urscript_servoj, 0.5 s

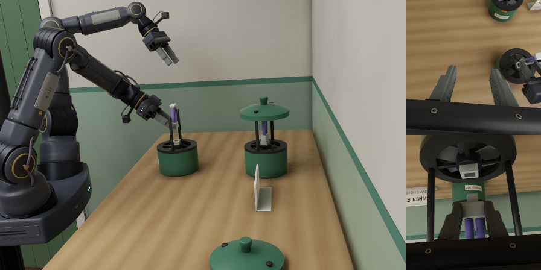R joints -57 47 0 92 -74 60 109, 477 133 168, 77 -12 -62, 16 99 0, 31. L joints -44 -1 -51 79 -1 69 145, 480 328 364, 53 -22 -82, -38 -92 0, 46. Torso joints 435. Camera 616 -1289 526, -2 96 -27, 100 0 -8
servoj([-1.0006, 0.8270, 0.0025, 1.6094, -1.2880, 1.0435, 1.8973]) # right
rq_move(184) # right
servoj([-0.7635, -0.0144, -0.8823, 1.3804, -0.0186, 1.2044, 2.5295]) # left
rq_move(147) # left
set_torso([0.435])

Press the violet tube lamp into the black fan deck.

servoj([-1.0008, 0.8417, -0.0065, 1.6252, -1.3040, 1.0274, 1.9281]) # right
rq_move(255) # right
